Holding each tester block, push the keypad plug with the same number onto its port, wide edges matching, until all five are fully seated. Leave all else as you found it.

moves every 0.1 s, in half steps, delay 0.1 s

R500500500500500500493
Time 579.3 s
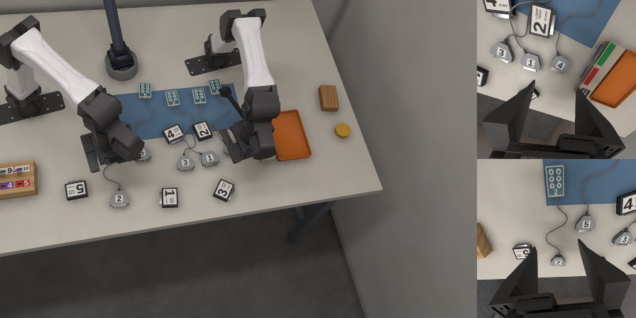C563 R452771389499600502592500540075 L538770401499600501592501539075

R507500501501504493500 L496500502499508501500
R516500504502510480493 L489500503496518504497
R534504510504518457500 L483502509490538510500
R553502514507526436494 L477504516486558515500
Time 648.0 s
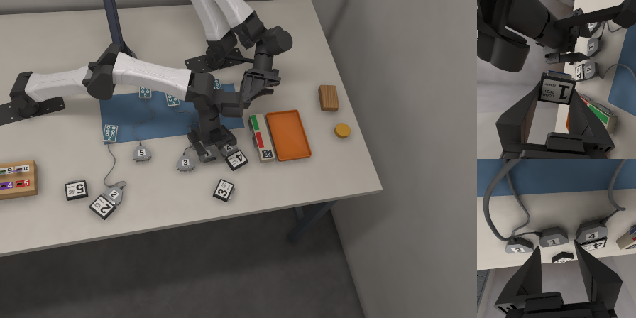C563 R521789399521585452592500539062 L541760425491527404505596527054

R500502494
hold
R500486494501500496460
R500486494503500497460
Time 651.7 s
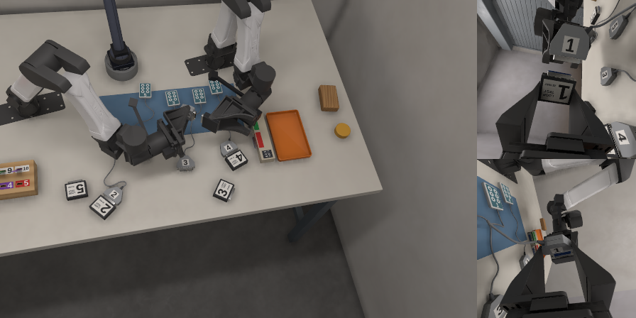C563 R506759414585497552499400497052 L516758406441498419503600495054

R505502494501500501500
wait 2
R504502493500500500500
R507502490499500499500
R512502487497500497500
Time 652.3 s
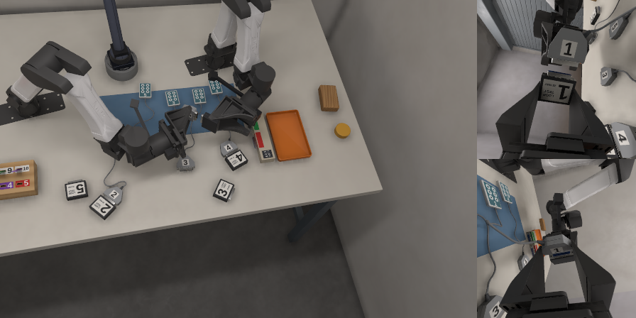C563 R507759414585497552499400497052 L516758406441498419503600495054

R514500485
R515500487496500499500
R514500488
R514502491
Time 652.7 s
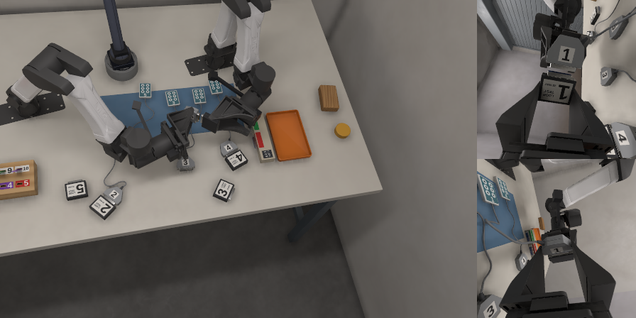C563 R509758413585497552497400498052 L516758406441498419503600495054

R511504494
R508504494
hold
R507506495
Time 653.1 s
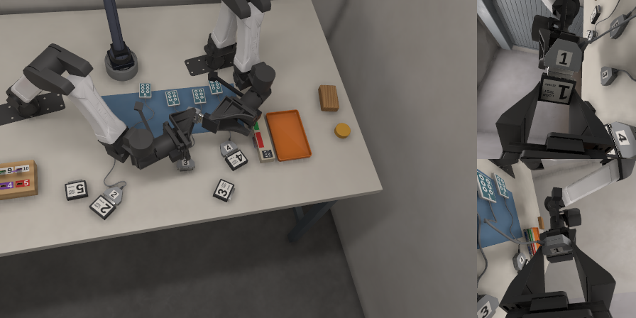C563 R510758412585497552497400499052 L516758406442498419503600495054

R507506495500500500500
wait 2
R526496469501520499500 L473502527501520501500
R545488443501538496500 L448506556504538501500
R560476414498552490500 L428510581512554505500
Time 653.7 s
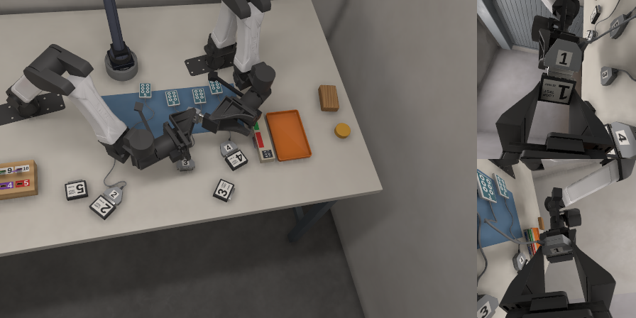C563 R510758412585497552497400499052 L516758406441498419503600495054

R573464385492568482500 L412516604517570511500
R585446355489582474500 L397520628523586516500
R594438328489596471500 L385522650525598515500
R594468322507598493500 L384524652503600497500
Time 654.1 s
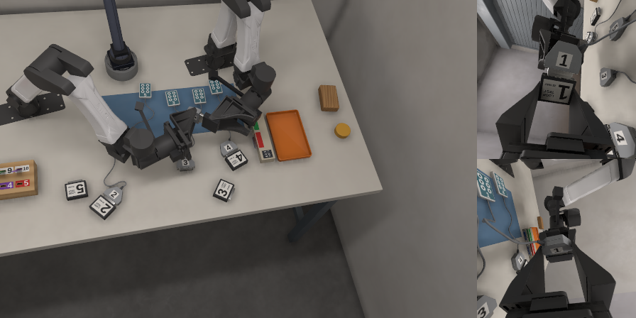C563 R511758411586497551496400500052 L515758406440498420501600497054

R590498324526598513500 L384524649482600478500
R587502324528598517500 L385522647476600475500
R587494324517596508500 L385522647488600483500
R587460327495598485500 L384522649514600505500
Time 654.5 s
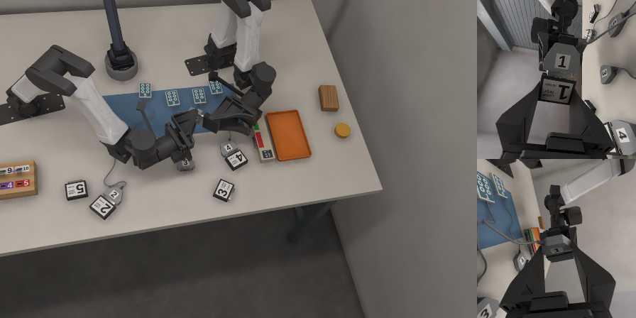C563 R512759411587498550500400496052 L515758407439497421505600493054

R587428330479598464500 L383524653535600521500
R587422330476598461500 L383524653539600525500
R584432330488596469500 L384524649529600516500
R585464328504596490500 L384522646506600497500
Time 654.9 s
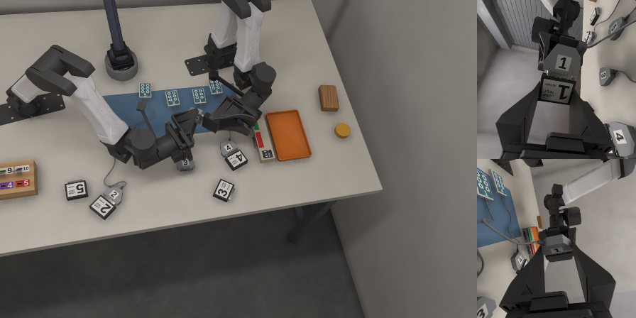C563 R512758411587497549497400500052 L515758407439498421500600497054

R585494328522596509500 L385520644485600481500
R585498328523596513500 L385516644479600478500
R584490327517596505500 L385514644487600485500
R584458327499596486500 L385518647510600501500
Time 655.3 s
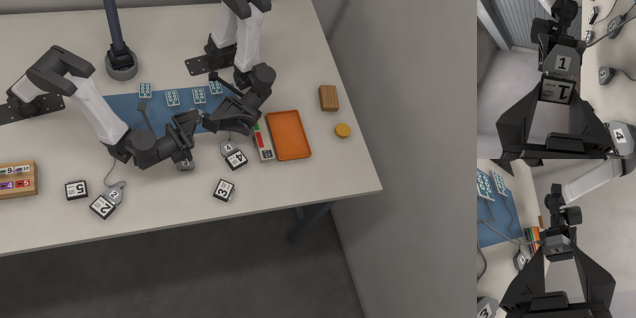C563 R512759411587498549499400498052 L515758407439498421503600495054

R584428327483596468500 L383520650532600519500
R584422330480596463500 L383522650535600521500
R583426334483594465500 L387520646532596519500
R574444358491580478500 L398516621520584511500
R562464389500564489500 L414512595507566501500
R548472419501546493500 L433510569506550500500
R533476449500530494500 L455506543503532500500
R515484478498512496500 L477502519501514501500
R500490503498498496500 L497498497499500501500
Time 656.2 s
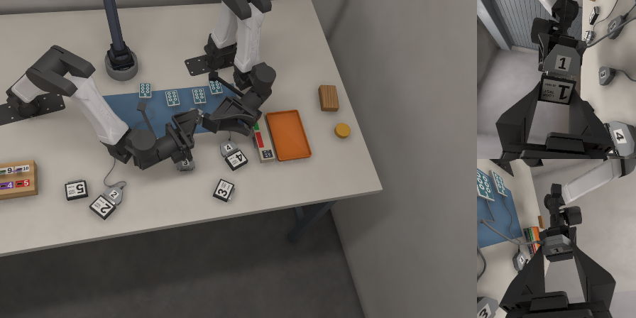C563 R512759411586498551498400498052 L516759406440498420503600496054

R497492506499496499500 L500498494499498501500
R499492507
L497496497
L497496497
R499492501499500499514
hold
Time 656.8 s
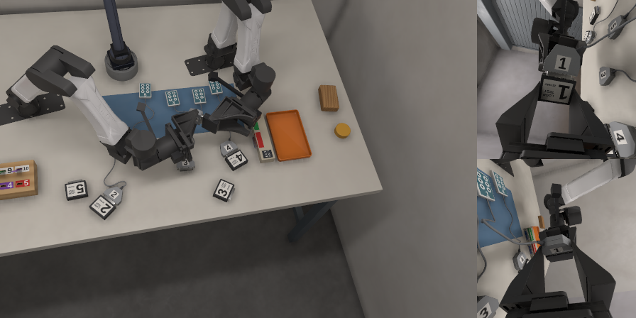C563 R512759412585497552498400498052 L516759406441498419503600496054

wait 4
R496492502
R486490495
R471490487
R451494468497504500500
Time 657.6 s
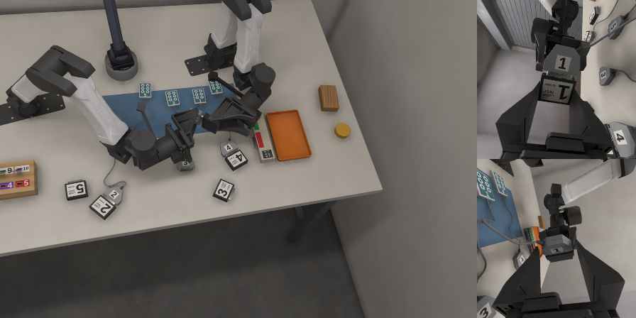C563 R511758412586497552498400498066 L516759406441498419503600496054

R437500453494512503500 L498498496500498500500
R440500450493518505500 L500500489503496497500
R453498462493520507500 L502506483508492494500
R471498478 L506514476519486488500
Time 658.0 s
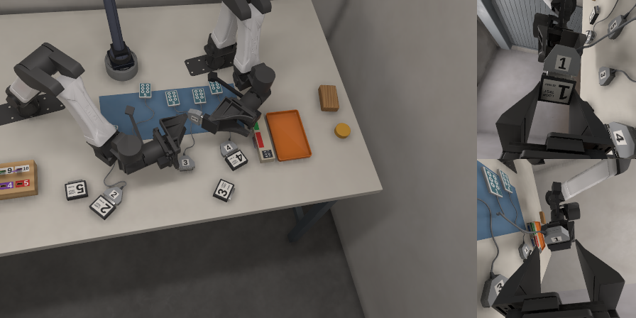C563 R503759405588500547500400500066 L516759405442499419503600497054

R485498489497508503500 L510520471530482482500
L511528467543482471500
L510536468551486463500
L509544470559496454500
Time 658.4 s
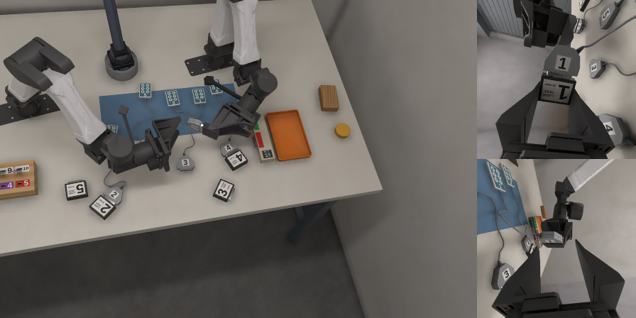C563 R500759403590503543502400502066 L517764401450519415511598516054

L508550474565506448500
L508548474567520442500
L506550476569530441500
L508550477573542439500
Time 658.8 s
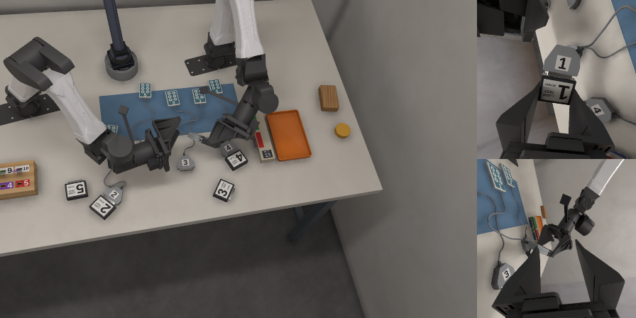C563 R500759403590503543502400502066 L519774396462562431537578550054

L506552481577552440500
L505552483578564442500
L504552487576568448500
L504556490566564458500
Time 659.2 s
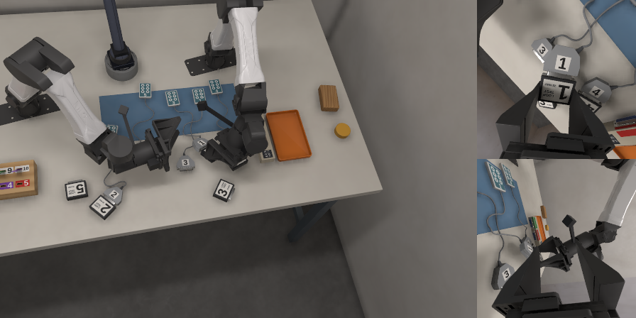C563 R500759403590503543502400502066 L521783392478594474573534559054

L503558491553550473500
L504556493536532484500
L503552491
L503538497
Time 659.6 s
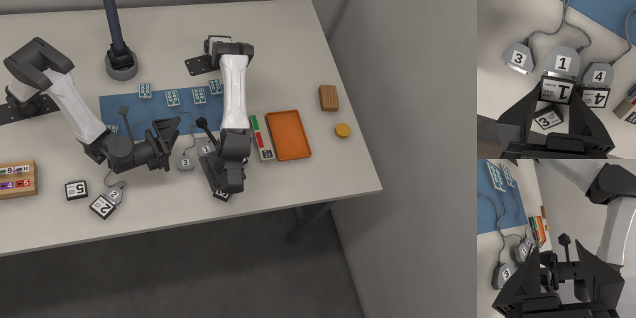C563 R500759403590503543502400502066 L522792390495599509592501539054

L501524501
hold
R496496496 L500514500503502500511
hold
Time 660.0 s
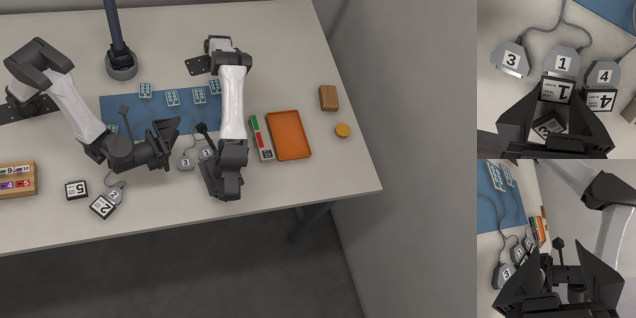C563 R500759403590503543502400502066 L522796390496599512593500537054

hold
L500514497501502499500
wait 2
R500496500500512500493 L500488497499502499500
R502500504501524501487 L500462494496500499500
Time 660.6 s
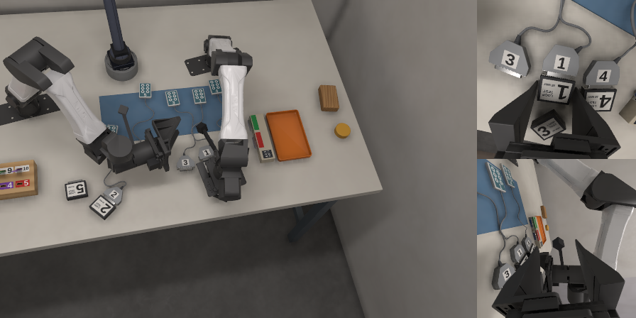C563 R500759403590503542502400502066 L522796390496599513593499537065

R499508501500546506500 L505438494494494497500
R496518502502564510493 L511422488491486495504
R490524499502578513500 L516418477484470488500
R487528496499588513494 L524428462477452481503
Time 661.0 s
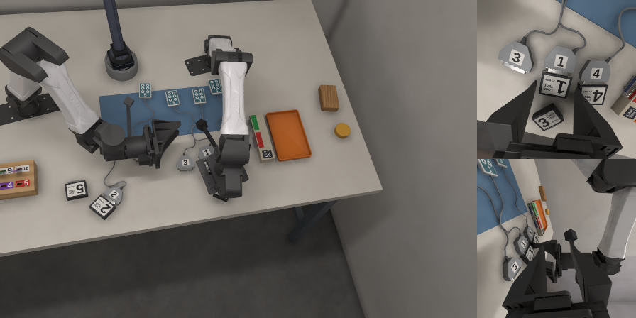C563 R500763403598508516508400499046 L523789390497599512591498541069

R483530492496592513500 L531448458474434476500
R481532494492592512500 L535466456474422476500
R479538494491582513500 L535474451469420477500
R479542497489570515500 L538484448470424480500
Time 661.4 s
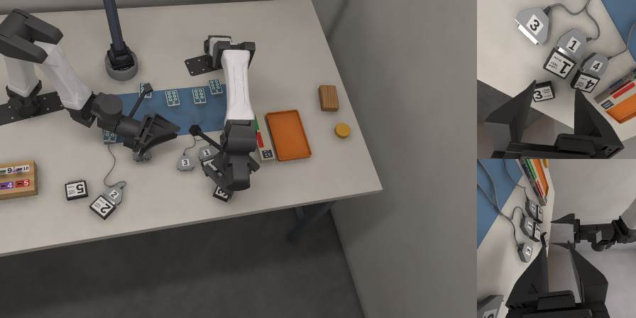C563 R498769402592517465516401495040 L527782382508600499569495572072

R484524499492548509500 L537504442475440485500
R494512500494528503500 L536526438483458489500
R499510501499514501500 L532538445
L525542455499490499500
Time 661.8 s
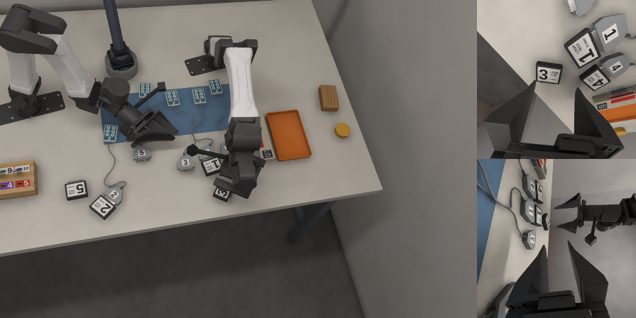C563 R496772401578518440519402495040 L533783373518598490542501591072

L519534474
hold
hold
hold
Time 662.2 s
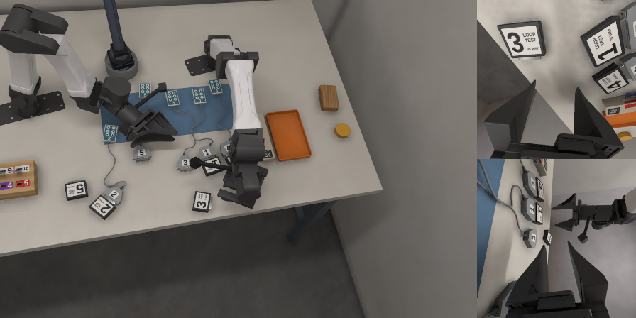C563 R496773401577518439519402495040 L535787369518598490541502591072

L491506497503496500500
L477508492503492500500
L463508487501482501500
L448506482500476500500
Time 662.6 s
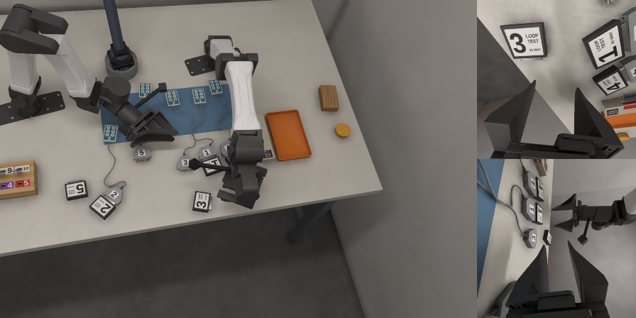C563 R496773401577518439519402495040 L533787368518598491538501593072

L440506480500472500500
L441506478500472500500
L451508482500474500500
L461510486501480499500
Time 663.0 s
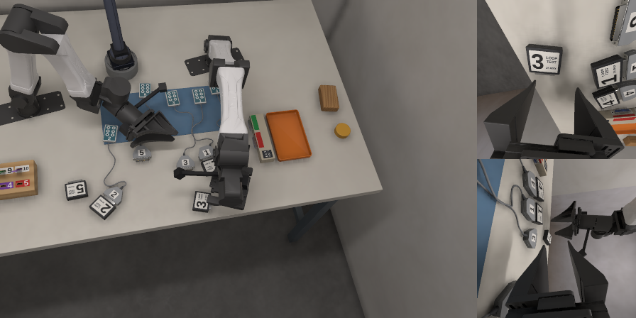C563 R496773401577518439519402495040 L523787365518598493523503597072

L473508491501484499500
L480508495
L489506498501494499500
hold
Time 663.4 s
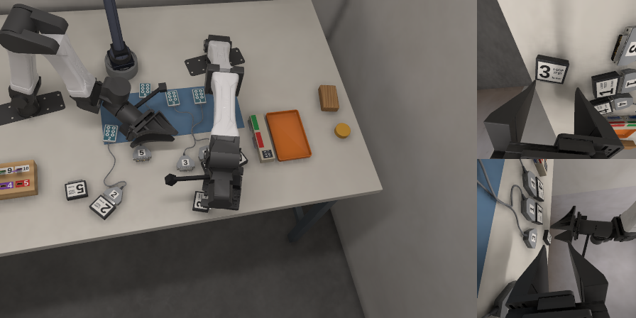C563 R496773401577518439519402495040 L519787363519598494515503599072

hold
hold
L497512500
L498516496
L498524490500500497500
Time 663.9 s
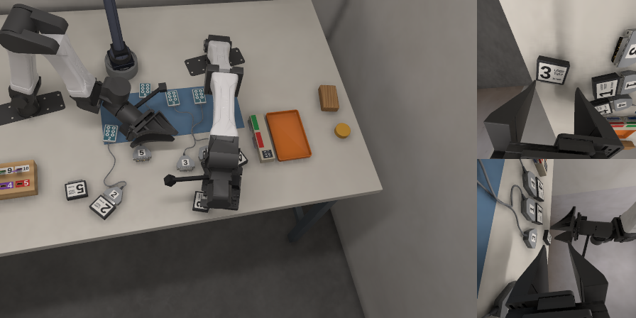C563 R496773401577518439519402495040 L519787363519598494514503599072

L497532486
L498540485
L499550486
L498540487
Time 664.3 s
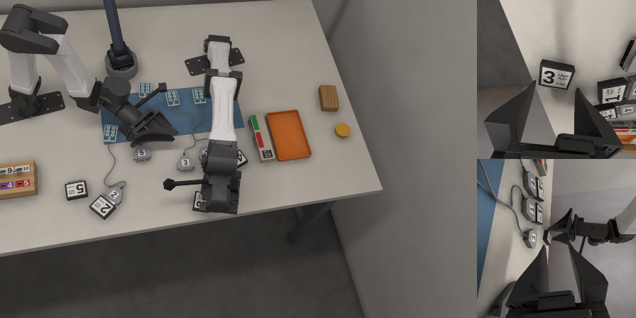C563 R496773401577518439519402495040 L519791361519598493514504599072

L497524492
hold
L500508494499500499460
L500508497499500499460
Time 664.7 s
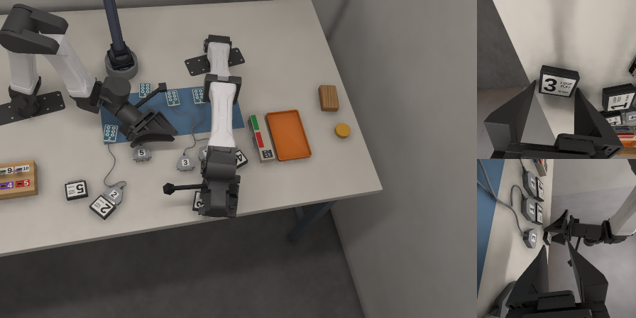C563 R496773401577518439519402495040 L518794360519598494514503599072

L499508499501500499460
L499508501501500499490
L499508501501500499490
L499508499501500499490
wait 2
